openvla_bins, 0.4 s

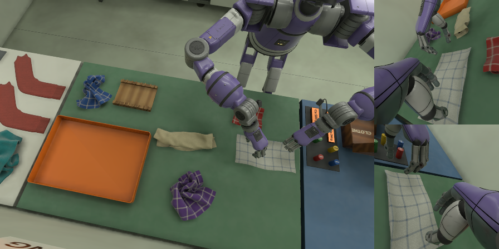R 290 92 916, -1 39 92, 61 73 -31, 46, tips 15 17 125, 21 77 126, 4 78 125, -13 78 122. L 462 72 926, -3 39 92, 86 -46 22, 46, tips 15 -16 124, 21 -77 125, 4 -77 125, -13 -78 121. Base. Camera 971, 2 -38 -93

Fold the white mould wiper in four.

142 146 119 131 106 81 122 128 128 128 128 128 128 128 128 128 128 128 128 109 127 126 129 150 174 122 128 128 128 128 128 128 128 128 128 128 128 128 128 128 128
